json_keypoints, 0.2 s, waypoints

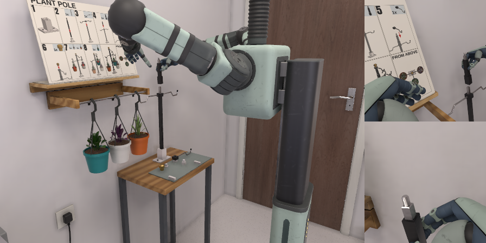R 635 -246 1233, 8 81 -58, 99 -12 -2, 11, tips 12 27 105, 19 50 106, 6 51 105, -8 36 47. L 494 63 1288, -4 -70 -72, -92 30 -24, 81, tips 13 10 103, 18 -89 104, 3 -89 105, -11 -90 102. Base. Camera -215 917 1333, 50 -82 -26, -85 -52 -1
{"right": {"points": [625.6, -343.3, 1302.4, 620.2, -244.2, 1233.1, 650.8, -247.8, 1232.5], "thumb": [12.5, 27.4, 104.7], "index": [19.3, 50.2, 105.9], "middle": [5.6, 51.4, 104.7], "ring": [-8.3, 36.1, 46.7]}, "left": {"points": [498.2, 147.0, 1374.2, 447.5, 78.2, 1276.1, 540.4, 48.4, 1300.5], "thumb": [12.6, 10.3, 103.3], "index": [17.8, -89.0, 104.3], "middle": [3.3, -89.5, 105.3], "ring": [-10.6, -90.1, 102.1]}, "base": [0.0, 0.0, 0.000]}

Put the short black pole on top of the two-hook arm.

{"right": {"points": [624.4, -345.9, 1293.8, 626.1, -245.2, 1227.8, 645.9, -247.9, 1227.3], "thumb": [15.9, 46.4, 97.7], "index": [17.9, 39.5, 102.2], "middle": [5.0, 44.3, 101.4], "ring": [-8.3, 35.7, 47.1]}, "left": {"points": [498.7, 147.0, 1373.9, 448.0, 78.2, 1275.8, 540.9, 48.4, 1300.1]}, "base": [0.1, 0.0, 0.000]}
